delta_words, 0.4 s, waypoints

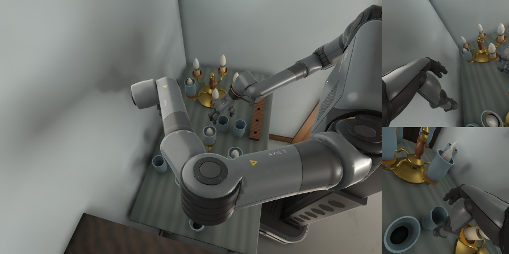R 80 901 587, 0 100 1, -95 0 -32, 76, tips 16 1 124, 28 93 125, 6 93 125, -13 41 67. L -169 654 496, 0 100 0, 19 0 -98, 76, tips 16 0 124, 28 -93 125, 6 -93 125, -13 -40 67. Base. Camera 1018, -7 86 51, 100 8 0

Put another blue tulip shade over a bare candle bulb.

R right 2 down 34 close 1t500500500i500500500m500500500r500500499 L right 0 close 1t500500500i500500500m500501500r500500500 B500500500
